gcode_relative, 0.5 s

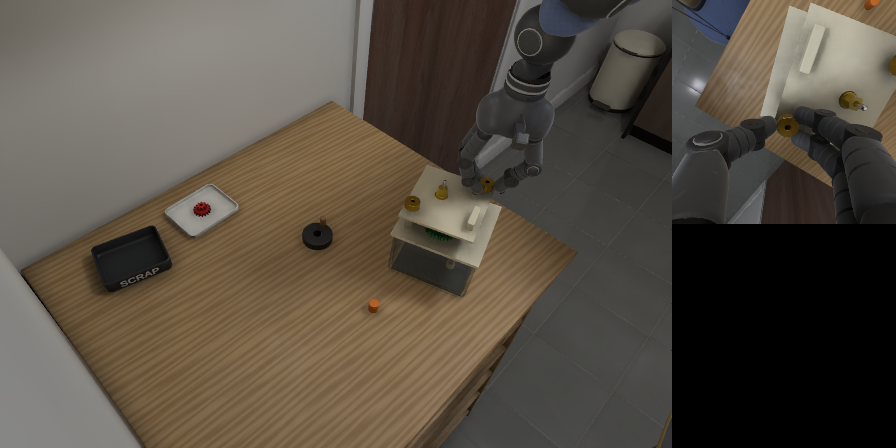R 568 -238 174, 1 1 -100, 89 45 1, 17, tips 0 -19 177, 15 20 178, -15 20 178. Base. Camera 386 428 754, 41 -53 -74, -77 -63 3

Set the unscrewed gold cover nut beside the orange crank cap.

G91 G1 X1.8 Y-1.6 Z0.1 A-0.3 B0.2 C49.9 S0.0
M100 (thumb) 0.0 5.5 -1.6
M100 (index) 0.0 -3.9 -0.5
M100 (middle) 0.0 -4.5 -0.9
